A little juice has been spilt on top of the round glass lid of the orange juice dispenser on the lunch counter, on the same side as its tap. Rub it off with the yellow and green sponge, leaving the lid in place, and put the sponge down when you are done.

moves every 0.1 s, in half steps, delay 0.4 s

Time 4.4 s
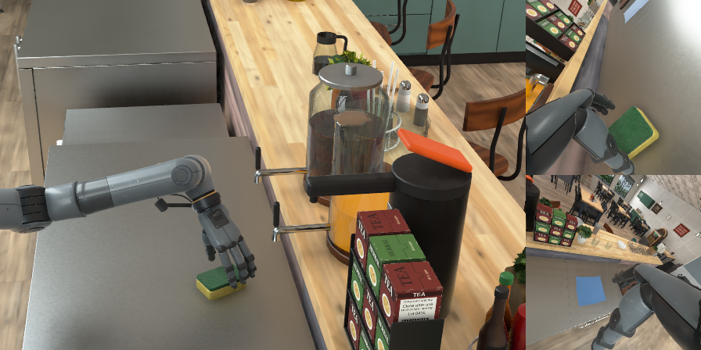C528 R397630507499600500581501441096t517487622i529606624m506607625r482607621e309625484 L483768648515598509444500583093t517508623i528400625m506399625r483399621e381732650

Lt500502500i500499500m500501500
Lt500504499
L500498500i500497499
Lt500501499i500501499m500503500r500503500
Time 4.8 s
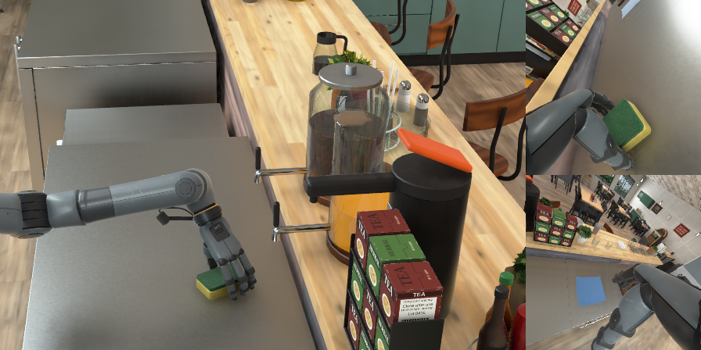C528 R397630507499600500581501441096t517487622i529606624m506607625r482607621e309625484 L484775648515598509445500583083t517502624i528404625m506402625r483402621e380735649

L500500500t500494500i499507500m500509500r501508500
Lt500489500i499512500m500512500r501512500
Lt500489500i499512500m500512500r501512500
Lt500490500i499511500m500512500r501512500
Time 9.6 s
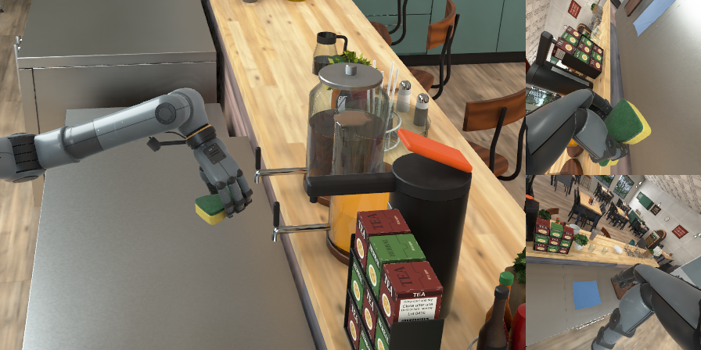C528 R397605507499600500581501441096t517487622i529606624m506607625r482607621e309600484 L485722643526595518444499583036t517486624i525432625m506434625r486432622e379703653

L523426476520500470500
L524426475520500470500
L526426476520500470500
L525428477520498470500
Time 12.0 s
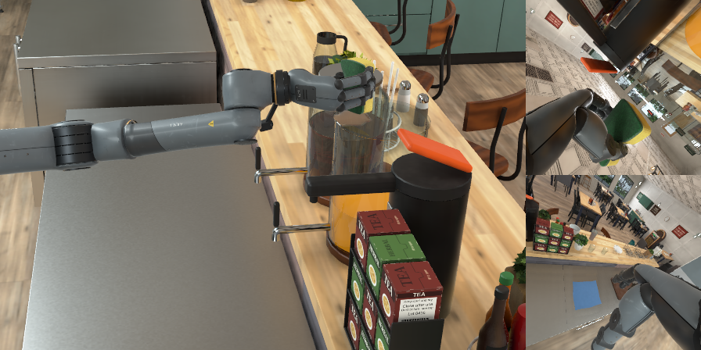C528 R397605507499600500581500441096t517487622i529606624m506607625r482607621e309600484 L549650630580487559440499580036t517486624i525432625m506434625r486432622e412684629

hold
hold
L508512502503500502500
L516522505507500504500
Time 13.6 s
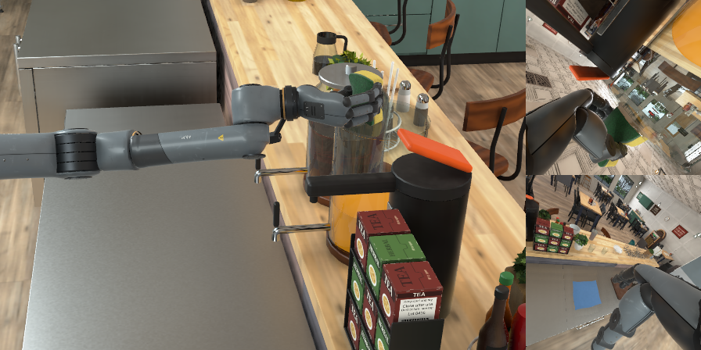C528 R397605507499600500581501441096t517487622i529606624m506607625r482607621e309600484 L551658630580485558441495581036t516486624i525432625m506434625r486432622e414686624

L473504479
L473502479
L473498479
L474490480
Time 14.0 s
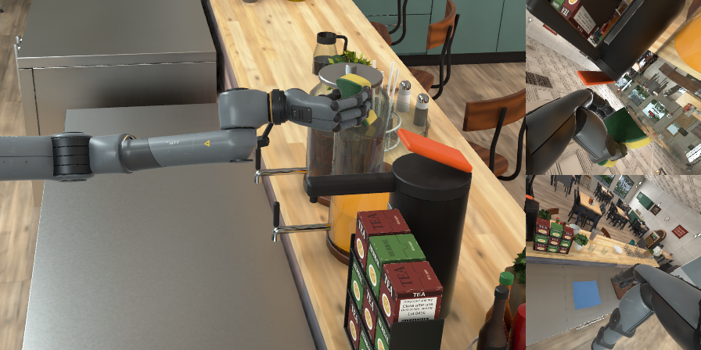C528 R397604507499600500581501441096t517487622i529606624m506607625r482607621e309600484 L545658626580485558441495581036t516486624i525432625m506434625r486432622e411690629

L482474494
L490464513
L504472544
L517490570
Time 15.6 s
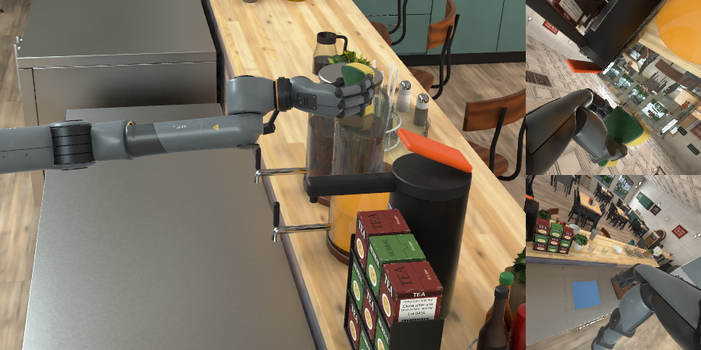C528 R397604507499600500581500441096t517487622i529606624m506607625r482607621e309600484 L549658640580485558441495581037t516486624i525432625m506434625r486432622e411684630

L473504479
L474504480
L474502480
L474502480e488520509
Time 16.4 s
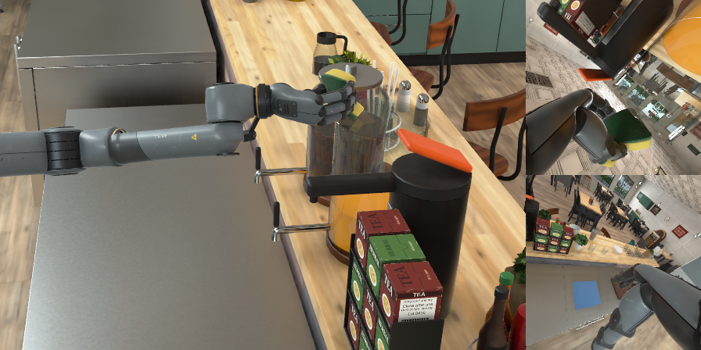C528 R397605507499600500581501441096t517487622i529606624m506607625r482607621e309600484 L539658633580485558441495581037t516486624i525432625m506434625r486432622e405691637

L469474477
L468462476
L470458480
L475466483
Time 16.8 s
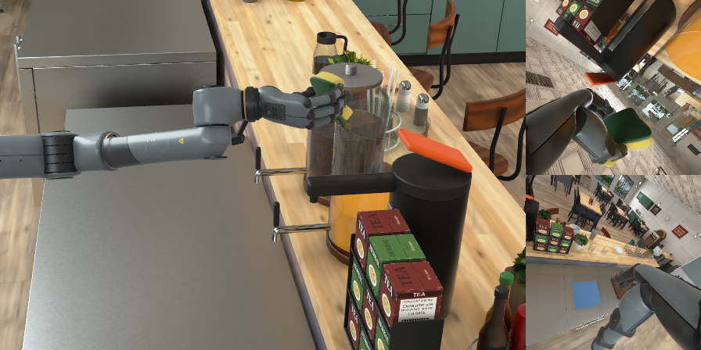C528 R397605507499600500581501441096t517487622i529606624m506607625r482607621e309600484 L533658628580485558441495581037t516486624i525432625m506434625r486432622e402694639

L487480490
L497494498
hold
hold
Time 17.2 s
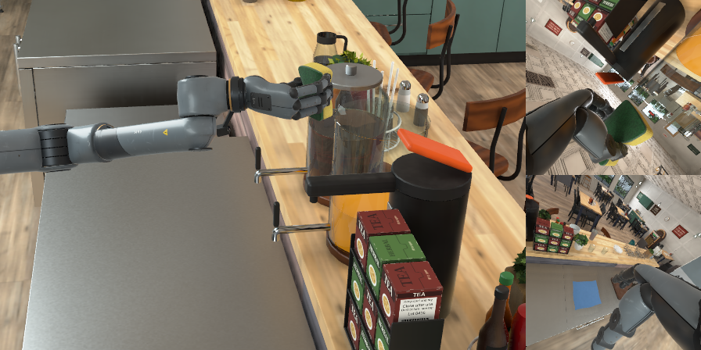C528 R397605507499600500581501441096t517487622i529606624m506607625r482607621e309600484 L527650624580485558441495581037t517486624i525432625m506434625r486432622e400692642

hold
L474502496498500503500
L446508494493500508500
L424520495489500515500
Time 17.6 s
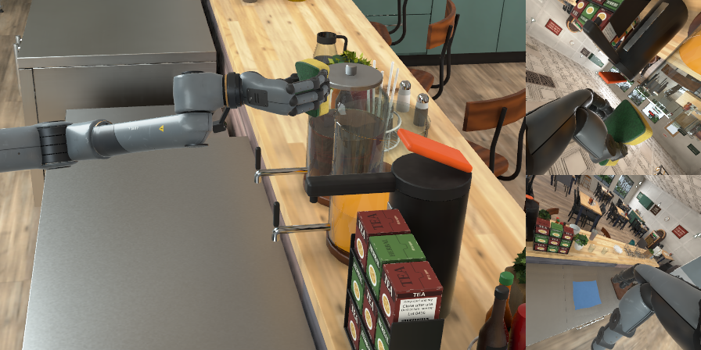C528 R397605507499600500581501441096t517487622i529606624m506607625r482607621e309600484 L526649623580486558441495581037t517486624i525432625m506434625r486432622e400691643

L413536502485500521500
L416556513482500527500
L427572522478500529500
L442582528477498531500
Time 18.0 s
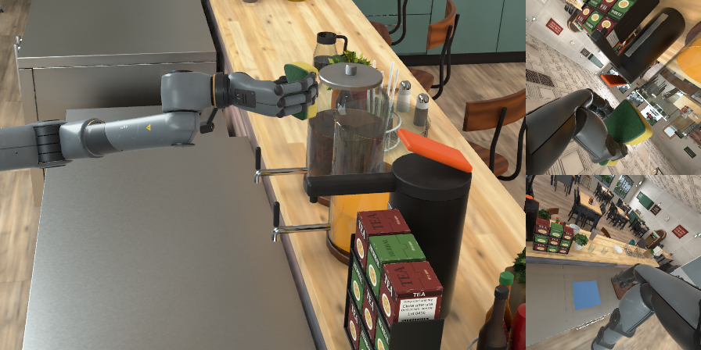C528 R397605507499600500581501441096t517487622i529606624m506607625r482607621e309600484 L518650622581491558441495581037t517486624i525432625m506434625r486432622e396691646

L450588533479498532500
L454592535479500532500
L454590535477500531500
L454590535476498532500
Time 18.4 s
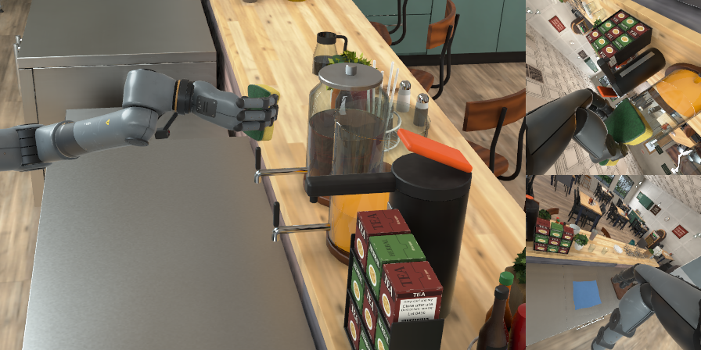C528 R397604507499600500581501441096t517487622i529606624m506607625r482607621e309600484 L501664625581514557443496582037t517486624i525432625m506434625r486432622e384697653

L455590536478498533500
L456588535479500532500
L458590536477500531500
L464592534477500531500
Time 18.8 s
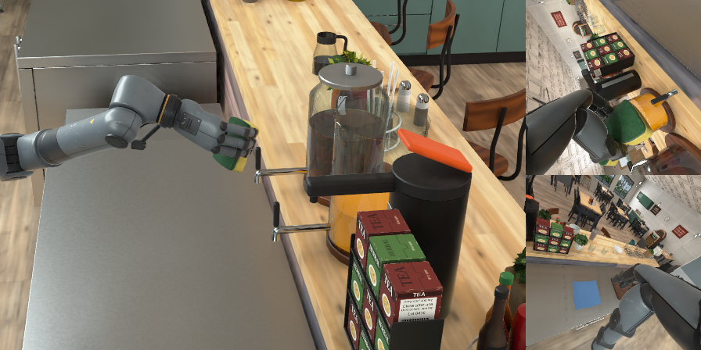C528 R397605507499600500581501441096t517487622i529606624m506607625r482607621e309600484 L490684633574542553443496582037t517486624i525432625m506434625r486432622e373704656

L470596531479500532500
L480598526479500532500
L491604523478500533500
L503606518477500531500
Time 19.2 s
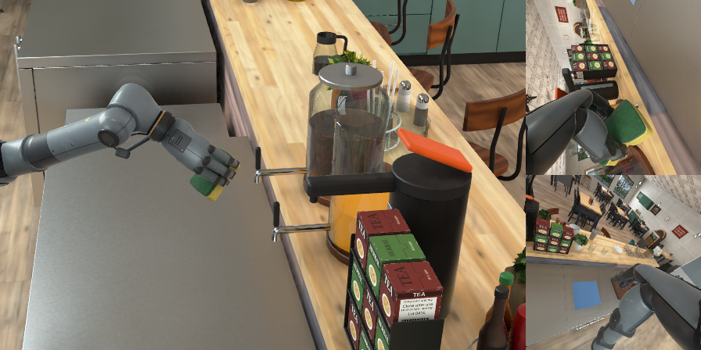C528 R397605507499600500581501441096t517487622i529606624m506607625r482607621e309600484 L480705640561566544444497583037t517486624i525432625m506434625r486432622e363709657

L513606513478500529500
L520606509481500528500
L524602507482498527500
L524600507483498525500
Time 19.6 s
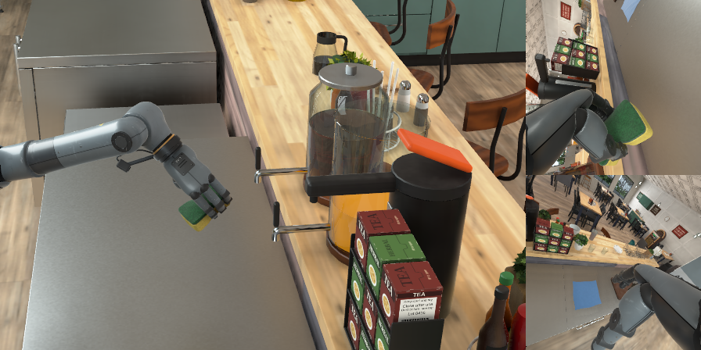C528 R397604507499600500581500441096t517487622i529606624m506607625r482607621e309600484 L476728645543585531445498583037t517486624i525432625m506434625r486432622e360711656

L522594506485500521500
L518582506489500515500
L513570505493500508500
L509558505498500503500
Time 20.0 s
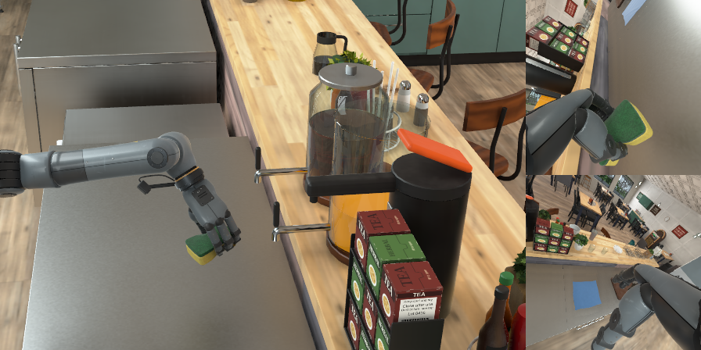C528 R397605507499600500581500441096t517487622i529606624m506607625r482607621e309600484 L480752647524596517444499583037t517486624i525432625m506434625r486432622e369713653

L507544504
L503522502
hold
L499500502
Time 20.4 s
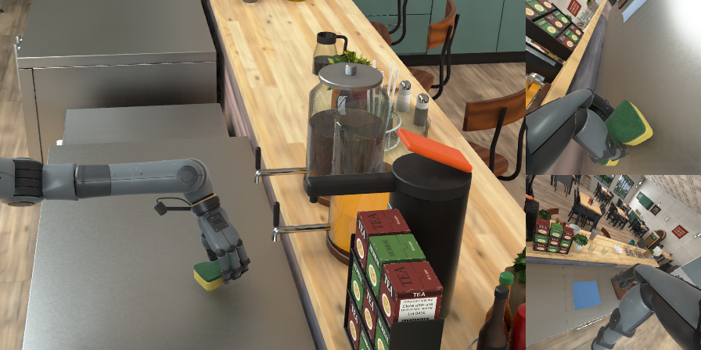C528 R397605507499600500581500441096t517487622i529606624m506607625r482607621e309600484 L483770648514599509445500583037t517486624i525432625m506434625r486432622e380714646

hold
Lt500492499m500502499r500501499
Lt500499501i500495501m500494501r499494501
Lt500511501i502480501m500479501r498481501
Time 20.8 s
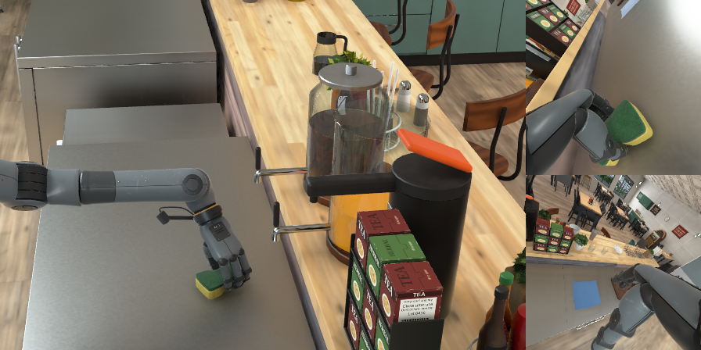C528 R397605507499600500581501441096t517487622i529606624m506607625r482607621e309600484 L484774648514598510445500583037t517486624i525432625m506434625r486432622e382715644

Lt500518500i503472500m500473500r498476500
Lt500516499i502476498m500479499r498480499
Li501488498m500485498r499486498
L498496499t500503499m500493498
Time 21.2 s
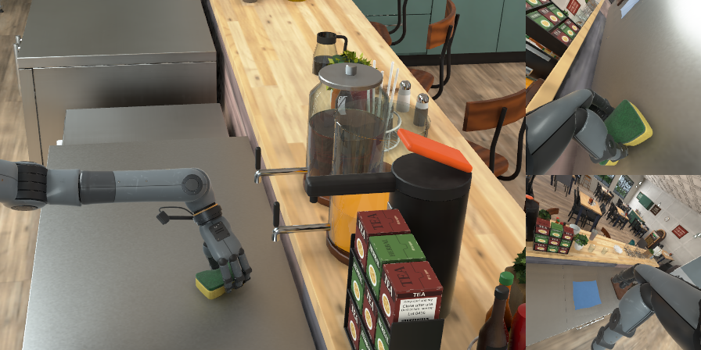C528 R397605507499600500581501441096t517487622i529606624m506607625r482607621e309600484 L484774648514598510445500583045t517489624i526427626m506428626r485427622e382715644

L497478498m500497499
L493458496
L486438492
L478426490
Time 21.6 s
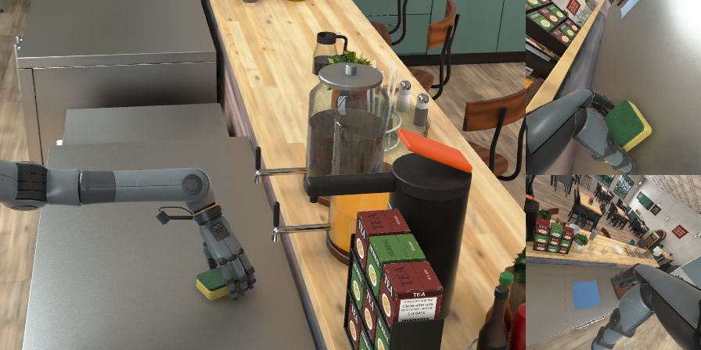C528 R397605507499600500581501441096t517487622i529606624m506607625r482607621e309600484 L484774648514598510445500583090t517507624i528400625m506401625r483402621e382715644

L467424490
L460428488
L464446490
L474462494
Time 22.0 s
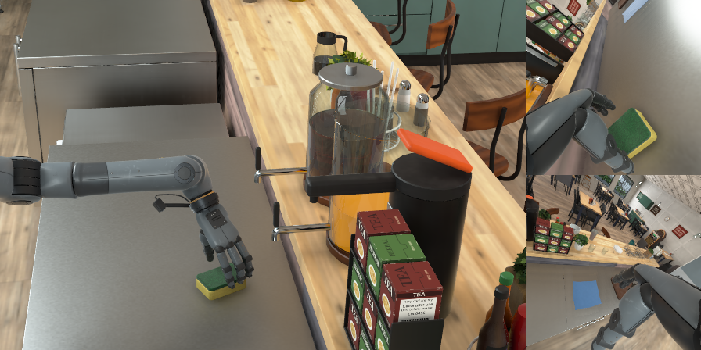C528 R397605507499600500581501441096t517487622i529606624m506607625r482607621e309600484 L482764647515598510445499583090t517507623i528400625m506400625r483400621e379714647

L488480497
hold
hold
hold
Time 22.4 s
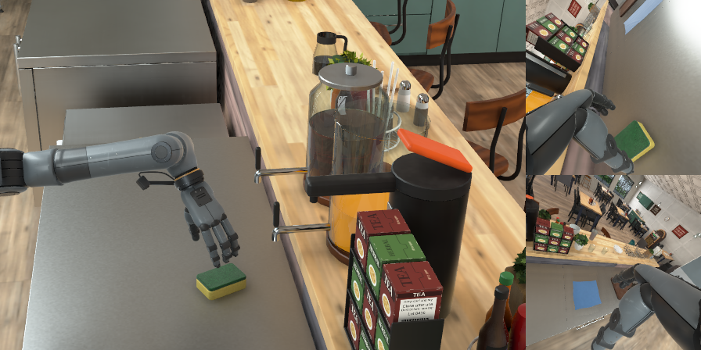C528 R397604507499600500581501441096t517487622i529606624m506607625r482607621e309600484 L474750645515598510445500583090t517507623i528400625m506400625r483400621e370712653

hold
hold
hold
hold
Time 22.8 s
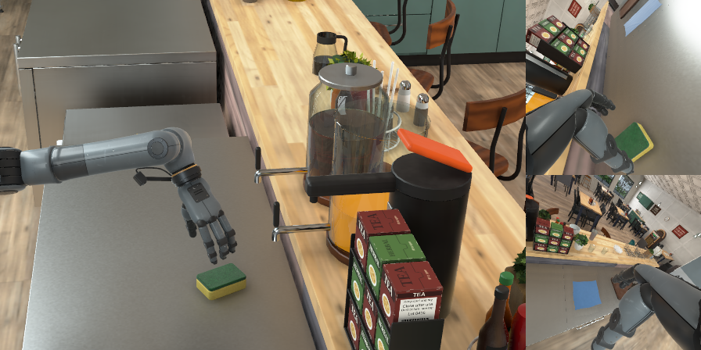C528 R397605507499600500581501441096t517487622i529606624m506607625r482607621e309600484 L473749645514598510445500583090t517507623i528400625m506400625r483400621e369711653

hold
hold
hold
hold
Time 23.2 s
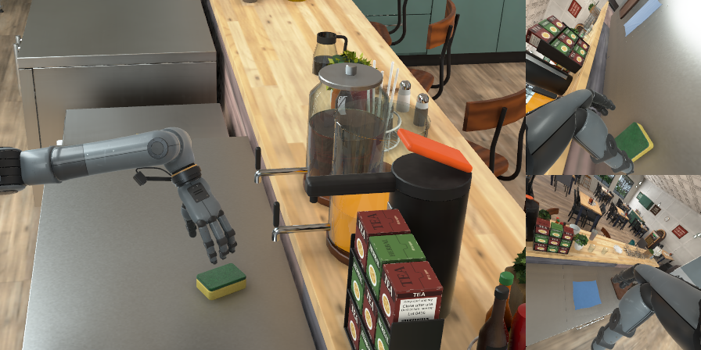C528 R397605507499600500581501441096t517487622i529606624m506607625r482607621e309600484 L473748645514598510445500583090t517507623i528400625m506400625r483400621e369711653

hold
hold
hold
hold
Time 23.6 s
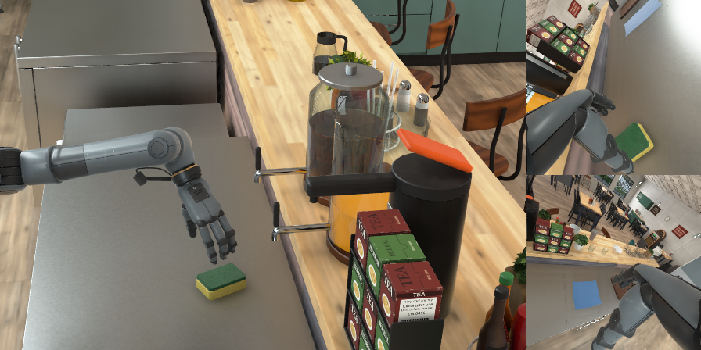C528 R397605507499600500581501441096t517487622i529606624m506607625r482607621e309600484 L473749645514598510445500583090t517507623i528400625m506400625r483400621e369711653

hold
hold
hold
hold
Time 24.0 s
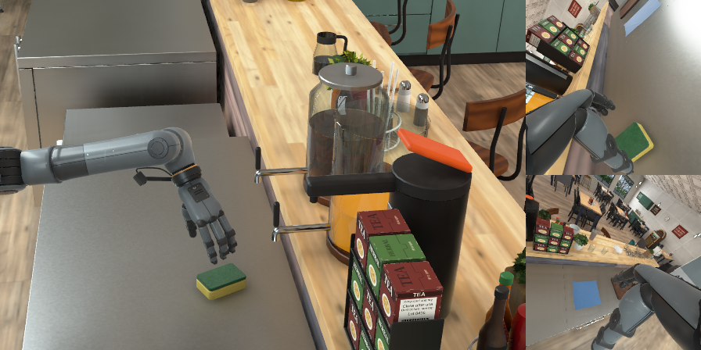C528 R397605507499600500581501441096t517487622i529606624m506607625r482607621e309600484 L473749645514598510445500583090t517507623i528400625m506400625r483400621e369711653

done
